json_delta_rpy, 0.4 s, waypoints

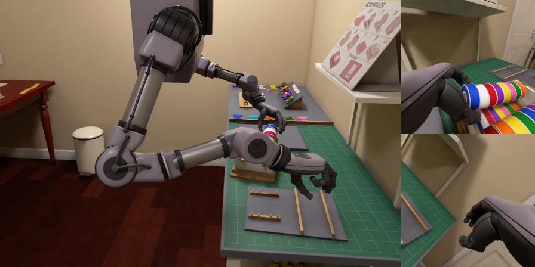R 410 -310 217, 42 0 -91, 88 25 41, 30, tips 15 24 124, 22 69 125, 5 69 126, -11 40 66, -27 38 59. L 363 327 129, -3 -62 -79, -95 25 -16, 68, tips 15 -5 125, 24 -88 126, 5 -89 126, -11 -40 66, -27 -38 59. Base. Camera 186 -1069 670, -9 92 -38, 100 9 0

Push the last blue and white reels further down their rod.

{"right": {"position": {"x": 0.0, "y": -0.5, "z": 0.2}, "thumb": {"thumb_x": 0.1, "thumb_y": -0.4, "thumb_z": 0.8}, "index": {"index_x": 0.5, "index_y": -0.5, "index_z": 0.0}, "ring": {"ring_x": -0.2, "ring_y": 0.1, "ring_z": -0.6}, "little": {"little_x": -0.3, "little_y": -0.1, "little_z": 0.1}}, "left": {"position": {"x": -0.8, "y": -9.0, "z": -1.5}, "rotation": {"roll": 28.5, "pitch": -0.7, "yaw": 4.8}, "thumb": {"thumb_x": -0.2, "thumb_y": -0.3, "thumb_z": 0.0}, "index": {"index_x": -0.3, "index_y": -0.2, "index_z": 0.0}, "middle": {"middle_x": 0.0, "middle_y": -0.2, "middle_z": 0.0}, "ring": {"ring_x": -0.2, "ring_y": 0.0, "ring_z": 0.1}, "little": {"little_x": 0.0, "little_y": 0.0, "little_z": -0.1}}, "base": {"forward": 0.1, "left": 0.2, "turn_left": 0.0}}
